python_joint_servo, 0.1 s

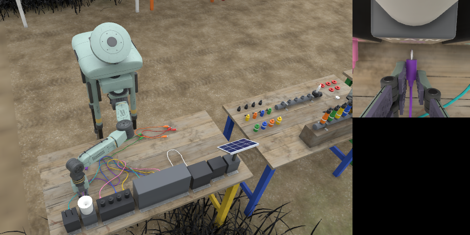R joints 5 105 96 64 -94 -87 -69, 787 -386 882, 21 1 -98, 2 -100 0, 14. Torso joints 598. Base. Camera 1718 -379 2399, -62 35 -71, 42 90 7
arm.servo_j([0.091, 1.827, 1.674, 1.110, -1.647, -1.523, -1.211])
arm.gripper.move(0.014)
torso.move(0.598)
base.move(0.000, 0.000, 0.000)

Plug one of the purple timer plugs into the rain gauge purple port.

arm.servo_j([0.108, 1.830, 1.691, 1.066, -1.655, -1.514, -1.182])
arm.gripper.move(0.000)
